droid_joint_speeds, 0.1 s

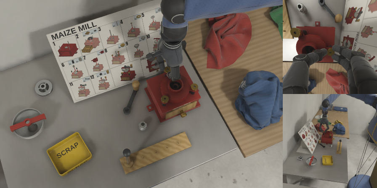R joints 104 47 -118 113 -69 2 163, 690 -287 140, 0 1 -100, 99 -15 0, 14, tips 0 -20 176, 15 16 177, -15 17 177. Torso joints 762. Base. Camera 249 66 1213, 35 -19 -92, -50 -86 -1

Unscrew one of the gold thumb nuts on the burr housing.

[0.04, -0.01, -0.07, -0.01, 0.04, 0.05, -1.75, 1.00, 0.000, 0.000, 0.000, 0.000, 0.000, 0.000, 0.000, 0.000, 0.000, 0.001, 0.000, 0.000, 0.00]
